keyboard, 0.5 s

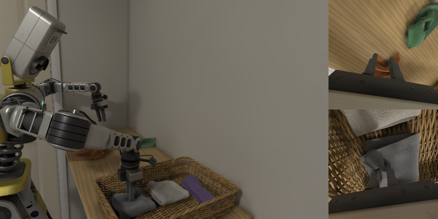R -109 494 740, 0 100 1, 51 1 -86, 17. L -384 369 1356, 20 98 -2, 82 -18 -55, 30. Base. Camera 532, 1 21 98, 100 -4 0

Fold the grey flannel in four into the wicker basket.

R> a4 w6 i2 j1 z17
